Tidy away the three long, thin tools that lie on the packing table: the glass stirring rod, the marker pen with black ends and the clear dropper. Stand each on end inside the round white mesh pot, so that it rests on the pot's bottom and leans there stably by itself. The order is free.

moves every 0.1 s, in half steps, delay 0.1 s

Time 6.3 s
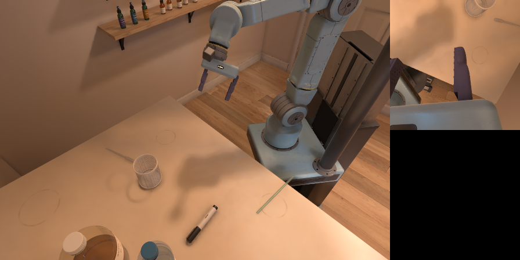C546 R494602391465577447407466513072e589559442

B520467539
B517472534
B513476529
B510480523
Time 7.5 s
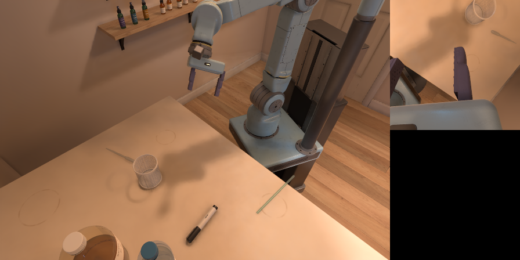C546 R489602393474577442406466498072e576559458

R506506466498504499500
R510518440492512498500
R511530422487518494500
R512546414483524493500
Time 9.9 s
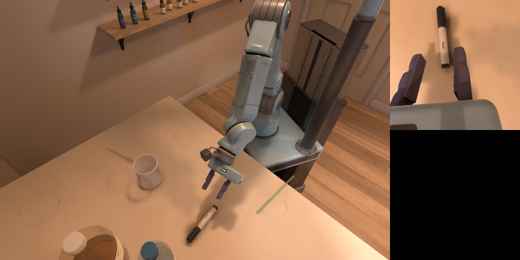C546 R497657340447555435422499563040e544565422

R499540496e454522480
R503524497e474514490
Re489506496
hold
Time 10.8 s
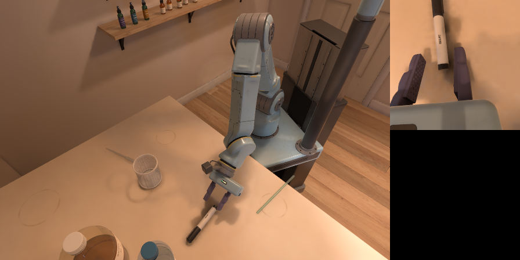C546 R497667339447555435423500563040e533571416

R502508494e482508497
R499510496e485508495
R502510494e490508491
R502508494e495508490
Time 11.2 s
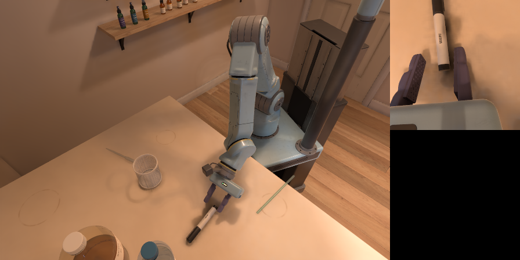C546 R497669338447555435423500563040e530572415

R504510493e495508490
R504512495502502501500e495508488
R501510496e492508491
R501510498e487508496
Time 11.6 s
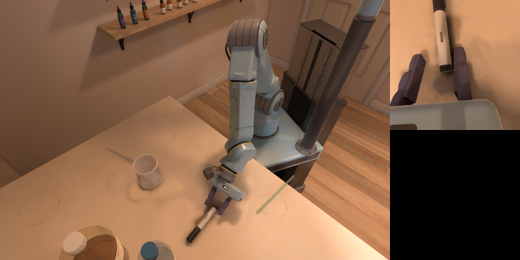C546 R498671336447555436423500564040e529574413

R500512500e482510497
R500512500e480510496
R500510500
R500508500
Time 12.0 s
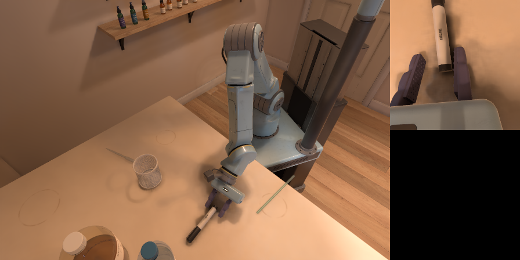C546 R498674336446555436423500564040e525576411

R500508500
R500508500e485508500
R500508500e480510502
R500500500e503498499
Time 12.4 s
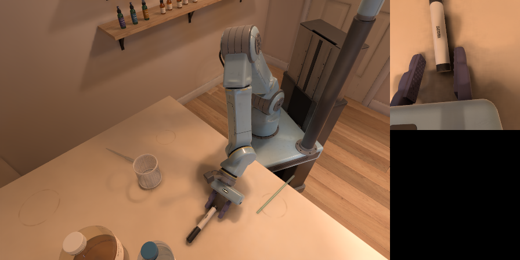C546 R498675336446555436423500564040e524577411

hold
hold
hold
hold
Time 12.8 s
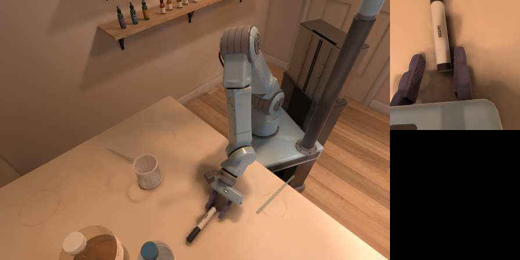C546 R498675336447555436423500564040e524577411

hold
R503500497500500500485
R506498494500500500473
R506498495
hold
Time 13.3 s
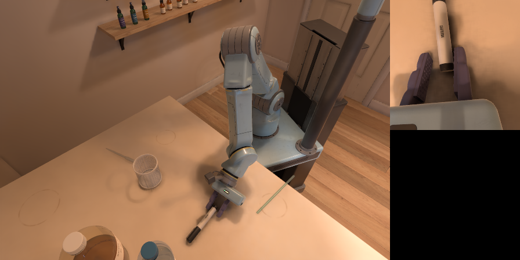C546 R499675335446555436423500564024e524577410

hold
R500500500500500500494
hold
hold
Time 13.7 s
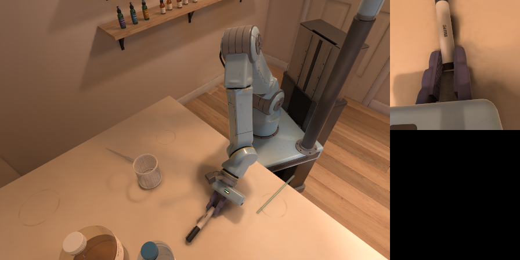C546 R499675335446555436423500564016e525577410

hold
R500484500
R500462500
R496430505501498503500
R489408509505496506500
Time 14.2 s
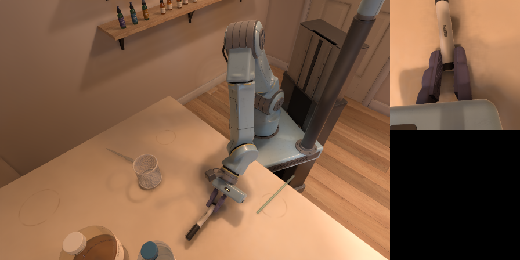C546 R499667336446555436423499563016e530572416

R483402516516488517500
R480408519527480527500
R480428519532476531500
R481444515534474533500
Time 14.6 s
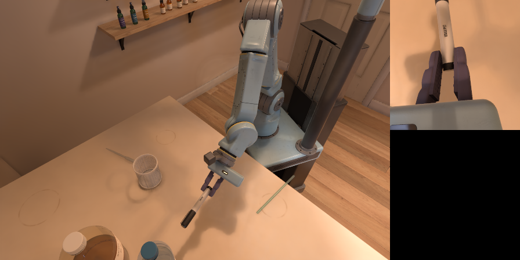C546 R495648339445556438418475551016e544564427

R481456515534474533500
R483464516531476528500
R483466516529478528500
R481470513529478528500
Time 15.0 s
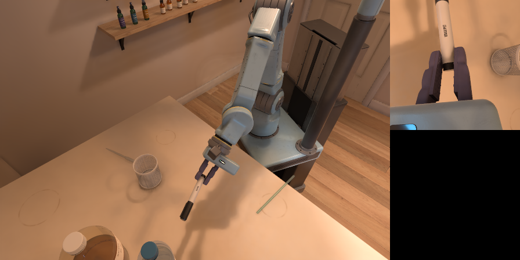C546 R491640343443557441419447527016e550561431

R483474514528480523500
R483474514528480523500
R483474514528480523500
R483478514526480523500
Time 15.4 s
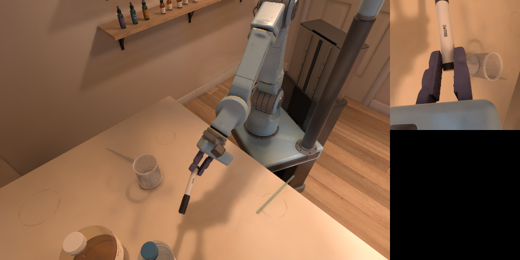C546 R487634345441559445428431502016e553561434

R483480514526480523500
R483478516528480523500
R481478515531478522500
R481480515531476522500e493500517
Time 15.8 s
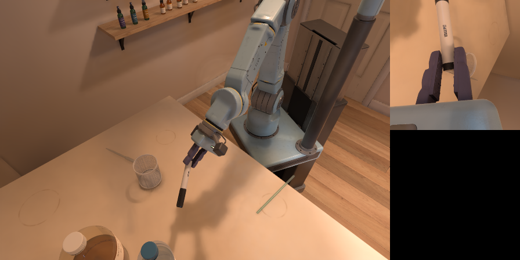C546 R483629349440560448442422477016e553560436

R480480517532476525500e490500518
R475478520536472526500e490498518
R475478520538470526500e491498516
R475478521541468529500e491500516
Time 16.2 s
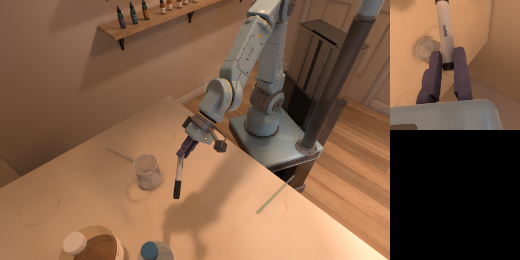C546 R479625352439562450461422451016e552560439

R474480523545466531500e491500514
R472480523547464529500
R470482522547462529500
R470484524549462530500
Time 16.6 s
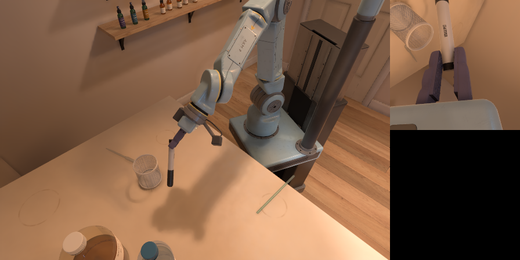C546 R472621357437564456498442419016e550560442

R472488523549460530500
R473490521550460528500
R475492521552460527500
R477496520551460526500
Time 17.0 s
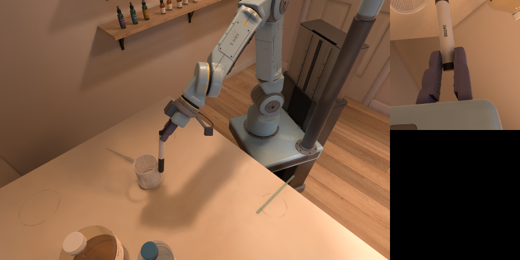C546 R466618362436566461533478408016e547560444

R478498518547460523500
R476500518544464520500
R479506514531474516500
R485512508518486510500
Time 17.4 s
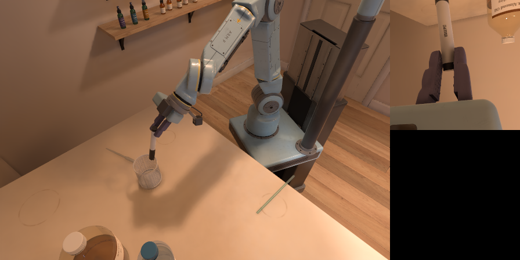C546 R462618365436568465556510417016e545561444

R492508504
R497502501502498501500
hold
hold
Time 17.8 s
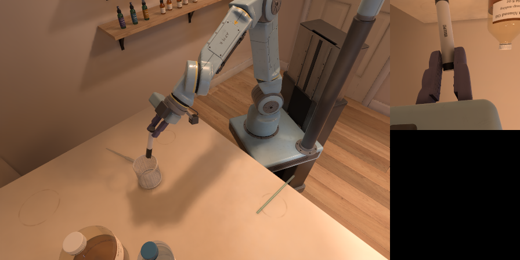C546 R460620366435568466559516421016e543561445

R494510498
R490520499503500499500
R486538498
R484552499
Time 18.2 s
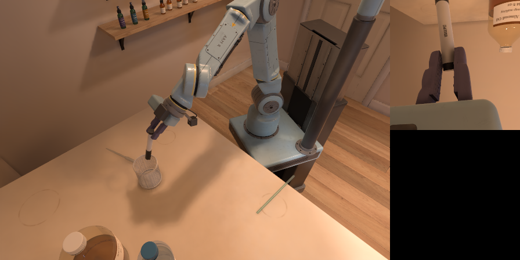C546 R459624366436569466559516421016e540562444

R481560500
R481564500
R484562499
R484560499
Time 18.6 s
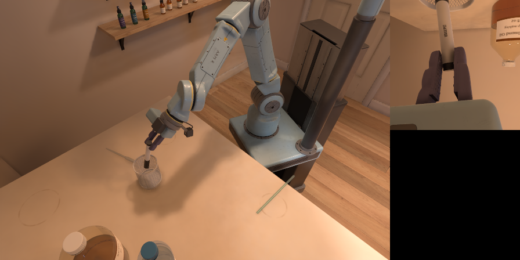C546 R454637366436569466559516421016e533564440

R485550500
R487540500
R491526501
R496516501
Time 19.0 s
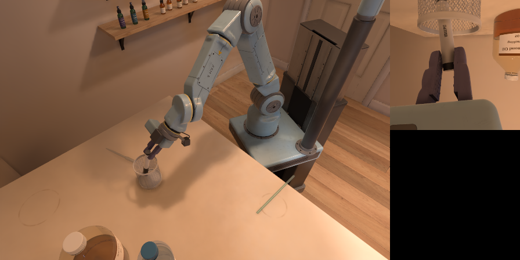C546 R452646366436569466559516421016e528567437

R497508501
hold
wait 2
R500500500
R500504500
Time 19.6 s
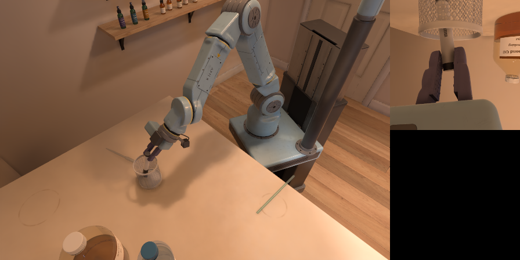C546 R451647366436569466559516421016e527567437

R500506500
R500508500
R500508500
R500508500
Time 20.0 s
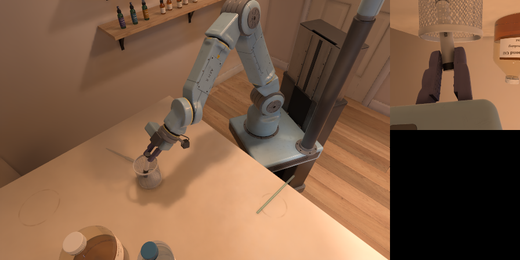C546 R451649366436569466559516421016e526567436

R500500500
hold
hold
hold
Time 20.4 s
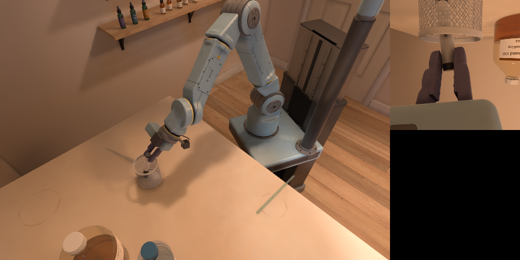C546 R451649366436569466559516421016e527567436

hold
hold
R500500500500500500515
hold
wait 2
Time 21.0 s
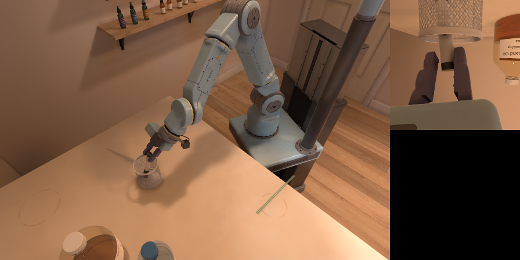C546 R451649366436569466559516421028e527567436

hold
hold
R510486503
R520470508498502499500
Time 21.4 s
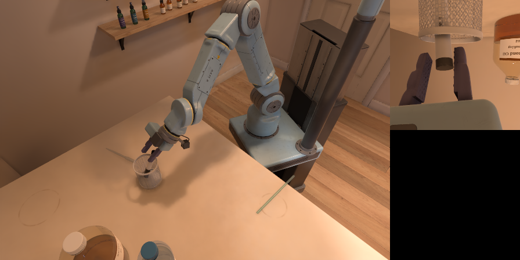C546 R452648366436569466559516421031e527567436

R535450515493510496500
R540438519486520491500
R530450518476534484500
R515472513465546479500
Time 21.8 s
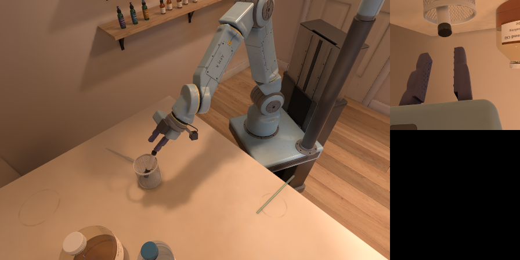C546 R459637369435569468550507414031e537563440

R504484508461554476500
R504486508461554477500
R500490508461554477500
R497492510460556479500
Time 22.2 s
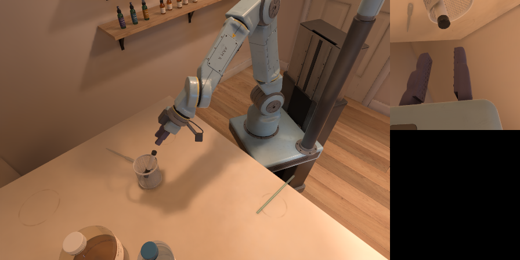C546 R460634371436572473511475404031e541562441

R493494508462556480500
R493494508462556480500
R493496510462556482500
R490498512461558484500
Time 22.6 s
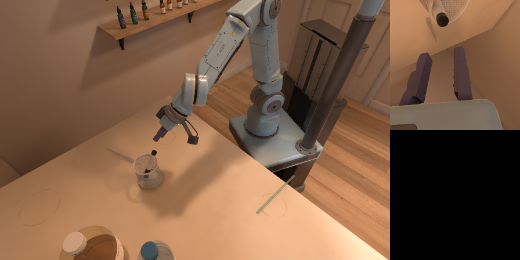C546 R459632374437575480462448423031e542562440

R488500511463558484500
R486500512461558484500
R484502512461558484500
R481504513462558486500
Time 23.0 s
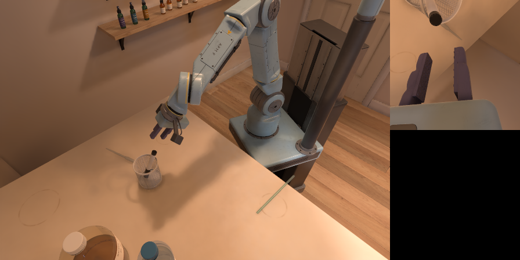C546 R456632376438577485433438459031e541562439

R482506511464558487500
R481506513464558489506
R477508514464558489500
R477510514464558489500
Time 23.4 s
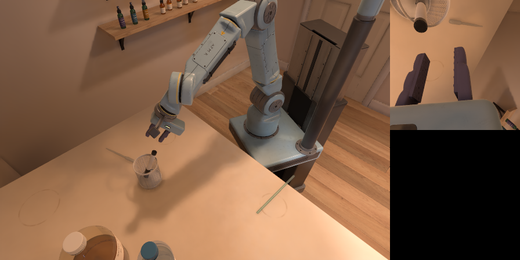C546 R452633379441580490420441509037e538563437

R477512514463560491500
R474514515465562491500
R474516515465562491500
R472518515465562491500
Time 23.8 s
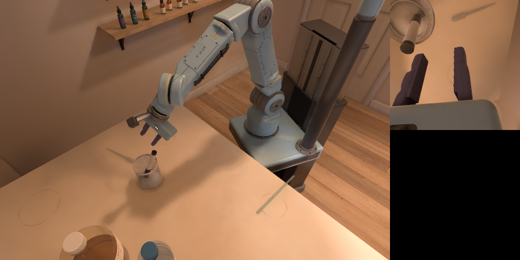C546 R446637382444583496435459564037e533565434

R474518515466560494500
R474522515466560494500
R472522515466560496500e469512499
R472524515468562496500e460514509
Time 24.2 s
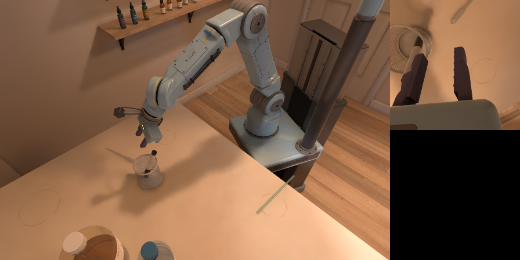C546 R441641385447585499465479591037e530567431

R472528516468564496500e460516509
R473530513468562496500e461518505
R472536515468562496500e459520504
R467544517470562497500e458522500
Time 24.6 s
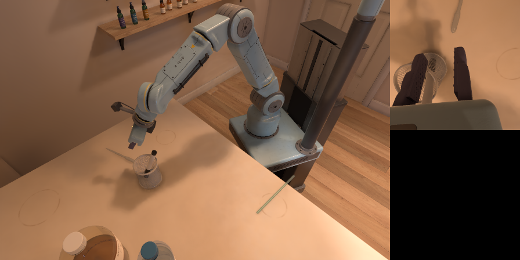C546 R434648388451587503516505599037e519571433

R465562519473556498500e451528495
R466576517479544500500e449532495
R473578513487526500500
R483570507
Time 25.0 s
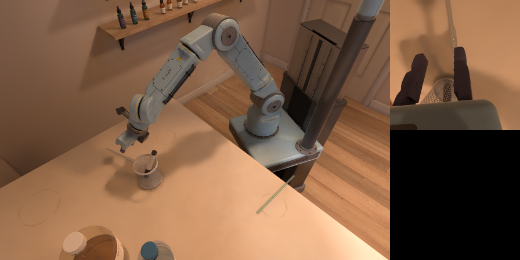C546 R427663392453588506548519586037e509578432

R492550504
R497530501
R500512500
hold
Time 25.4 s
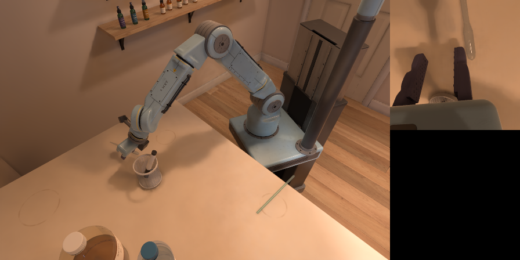C546 R426670392453588506548520586037e506580430

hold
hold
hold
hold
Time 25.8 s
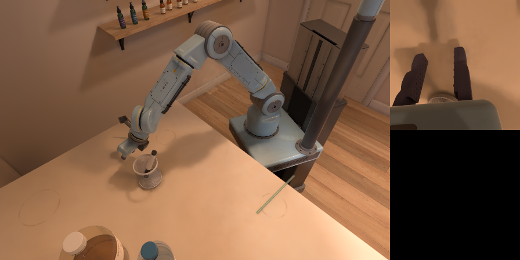C546 R426671392453588506548520586037e506581430

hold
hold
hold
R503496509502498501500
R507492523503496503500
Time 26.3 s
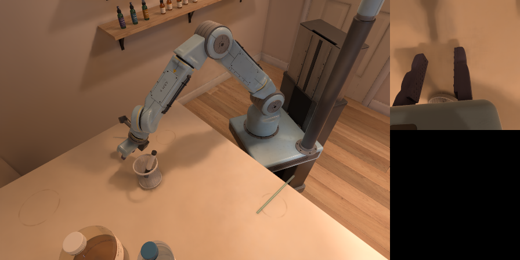C546 R426671392453588506548520586037e506581430

R512488537508490509500
R511486545514484515500
R514488550517482518500
R515490553519482519500
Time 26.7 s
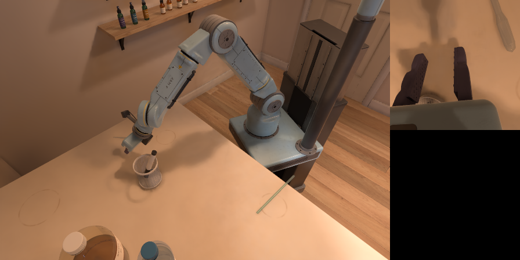C546 R428668399447585507540517590037e511577431

R515496553521482519500
R514502548522482517500
R512506543522484515500
R512510537519488512500
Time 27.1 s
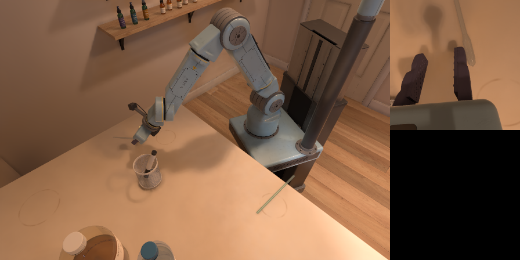C546 R431667412433574512524506597037e520572428

R507514525510492507500e502500492
R505512516
R504508508502500501500
hold
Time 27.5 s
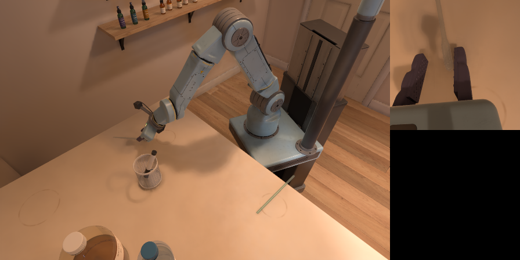C546 R433670417429570513519501598037e520572427

hold
hold
R498502499
R496504499
R494508498
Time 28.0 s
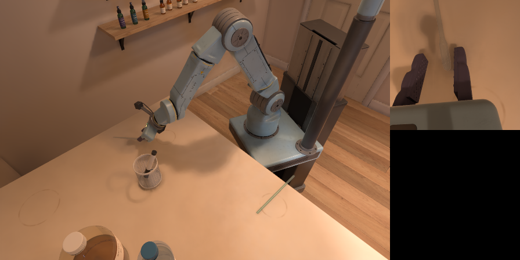C546 R433670417429569514519500598037e520573427

R495510496
R495510496
R494508498
R496508499
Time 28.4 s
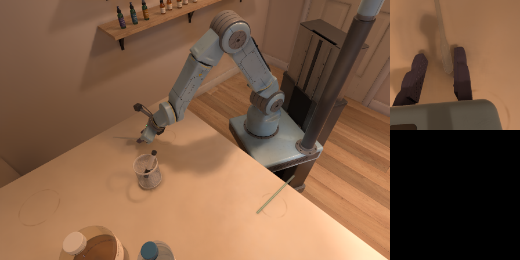C546 R432672416429570514519500598037e517574426

R498510499
R500510500
R500510500
R500508500
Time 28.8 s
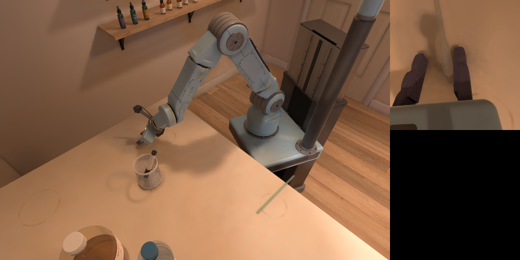C546 R431674416429569514519500598037e516575426

R500508500
R500508500
R500508500
R500506500
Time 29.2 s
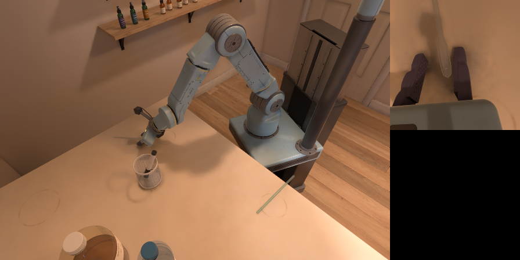C546 R431676416429569514519500598037e515576426

R500500500
hold
hold
hold
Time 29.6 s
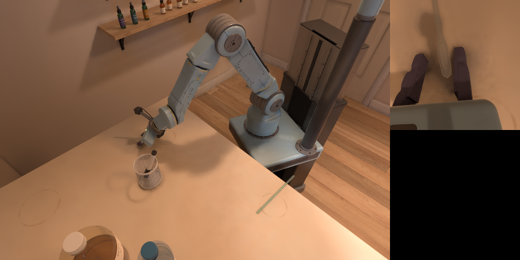C546 R431676416429569514519500598037e515576426

hold
hold
R498500493500500500485
R497498489500500500474
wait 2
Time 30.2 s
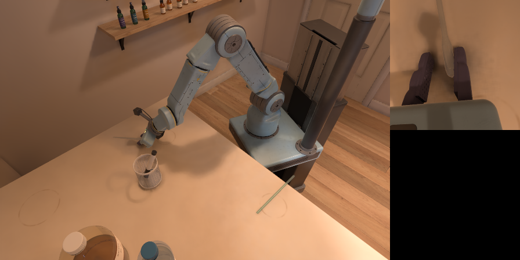C546 R431676415429569514519500598016e515576425

hold
R500500500500500500497
hold
hold
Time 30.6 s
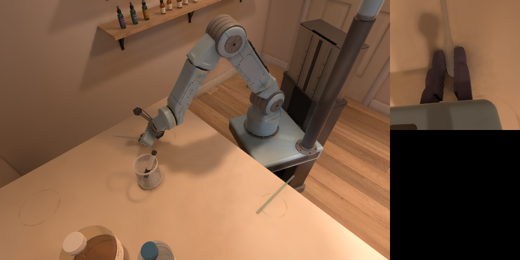C546 R431676415429569514519500598012e515576425

hold
R500484500
R501464498
R502436494502498501500
R502414492504494499500
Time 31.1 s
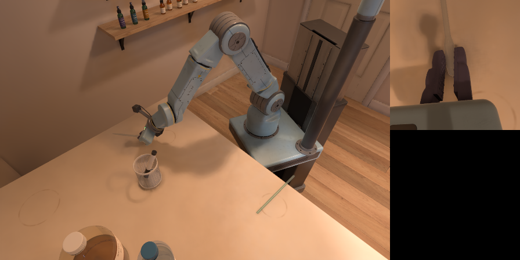C546 R431670415429569514519500598012e518574425

R504406489511486497500e545466545
R505410485520476496500e532470560
R505422483529466494500e526478552
R506430479535456494500
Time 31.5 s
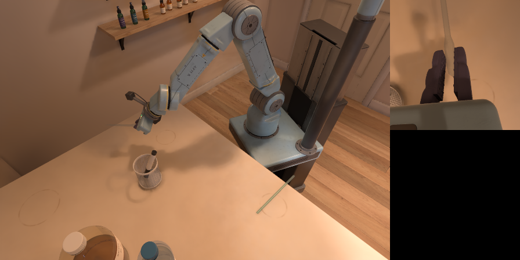C546 R432649411429569511502486599012e528566436

R506440479540450493500
R505446478542448494500
R505450476544448495500
R506454475543448496500
